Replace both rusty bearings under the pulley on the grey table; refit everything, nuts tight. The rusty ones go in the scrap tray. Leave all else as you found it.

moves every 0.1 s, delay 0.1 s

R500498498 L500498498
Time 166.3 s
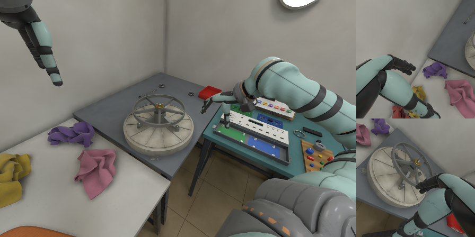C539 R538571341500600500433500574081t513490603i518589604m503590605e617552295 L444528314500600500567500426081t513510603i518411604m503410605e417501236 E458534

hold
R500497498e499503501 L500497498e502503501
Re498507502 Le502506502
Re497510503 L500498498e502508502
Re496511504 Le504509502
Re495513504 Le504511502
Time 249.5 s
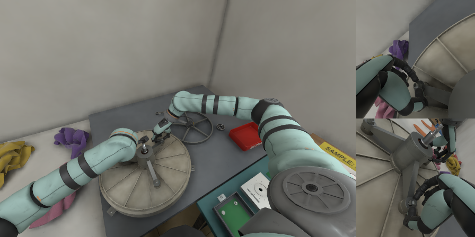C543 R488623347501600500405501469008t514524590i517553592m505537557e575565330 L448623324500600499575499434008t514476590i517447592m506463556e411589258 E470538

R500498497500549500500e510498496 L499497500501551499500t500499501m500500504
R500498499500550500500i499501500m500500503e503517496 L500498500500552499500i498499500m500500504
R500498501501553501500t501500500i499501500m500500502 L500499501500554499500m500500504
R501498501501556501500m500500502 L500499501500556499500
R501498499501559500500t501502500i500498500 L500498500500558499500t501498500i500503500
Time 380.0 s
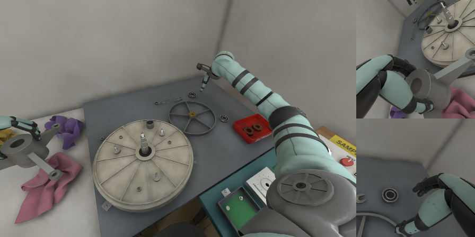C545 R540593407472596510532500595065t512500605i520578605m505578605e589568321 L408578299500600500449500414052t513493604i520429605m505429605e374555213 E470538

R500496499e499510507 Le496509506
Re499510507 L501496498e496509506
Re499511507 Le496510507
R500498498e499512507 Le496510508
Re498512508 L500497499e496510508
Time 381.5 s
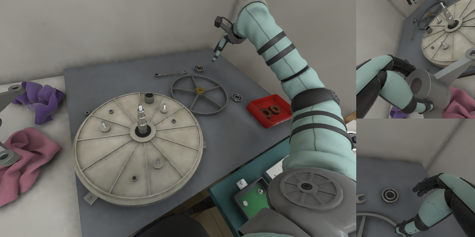C551 R549566393472596510533500595065t512500605i520578605m505578605e599553314 L416551287500600500448500415052t513493604i520429605m505429605e376539207 E470538

R496505509500501500500
R492511520500503500500
R488516530500504500500
R485519536500505500500 L500498499
R486523532501505500500
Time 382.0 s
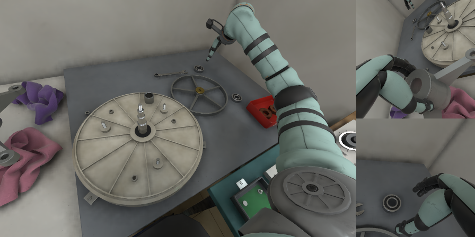C551 R545572404473596510537501593065t512500605i520578605m505578605e590557319 L416551287500600500448500415052t513493604i520429605m505429605e376539208 E470538

R490525524501503500500
R495524513501502500500
R498521504
R501512500
hold
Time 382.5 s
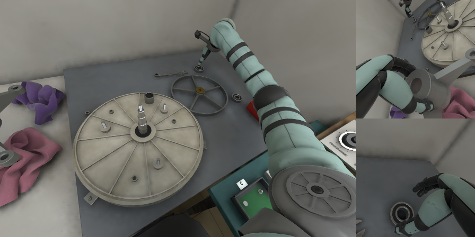C551 R541585414473596511541501591065t512500605i520578605m505578605e579562323 L416551286500600500448500415052t513493604i520429605m505429605e376539207 E470538

hold
hold
Re499497502
Re503489502
R500498499e504484502
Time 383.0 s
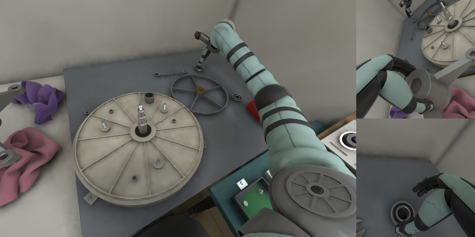C551 R541585414473596512541500591065t512500605i520578605m505578605e579561323 L416551286500600500448500415052t513493604i520429605m505429605e376539207 E470538

Re503482501
Re502482501
Re501484501
hold
hold
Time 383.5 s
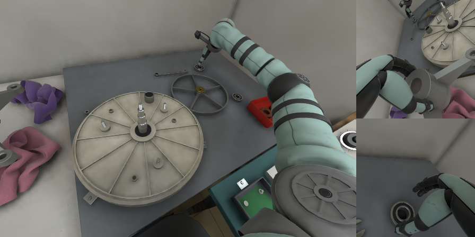C551 R541584413473596512541500591065t512500605i520578605m505578605e583551323 L416550286500600500448500415052t513493604i520429605m505429605e376539207 E470538

hold
hold
R500506498
R500514499
R500517500
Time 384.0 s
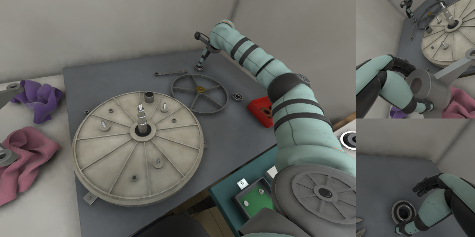C551 R541587413473596512541500591065t512500605i520578605m505578605e583551323 L416550286500600500448500415052t513493604i520429605m505429605e376539207 E470538

R500517500
R500513499
R501508498t501502500i500498500m500497500
R501503498t501504500i500496500m500495500
Rt500504500i500496500m500495500
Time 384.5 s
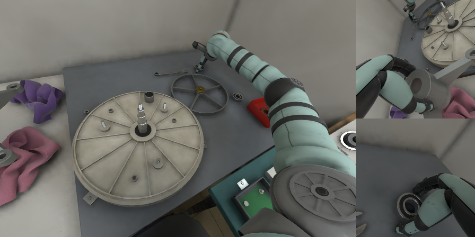C551 R541594414473596512541500591063t513501605i520577605m505577605e583555322 L416550286500600500448500415052t513493604i520429605m505429605e376539207 E470538

Rt500504500i500496500m500495500
Rt500504500i500496500m500495500
Rt500504500i500496500m500495500
R500499498t500504500i500496500m500495500
Rt500504500i500495500m500495500
Rt500504500i500495500m500495500
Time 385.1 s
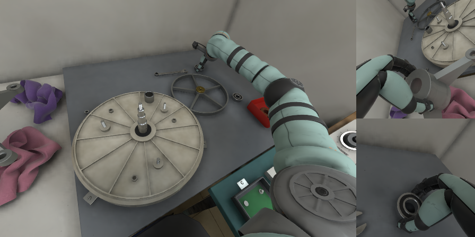C551 R541594414473596512541500591050t513508605i520570605m506570605e583555322 L416550286500600500448500415052t513493604i520429605m505429605e376539207 E470538

Rt500503500i500499500m500499500
Rt501511499i500497499m500496499
Rt501518498i500493499m499493499
Rt501519497i499491499m499491499
Rt501520497i499489499m499489499
Rm500489498
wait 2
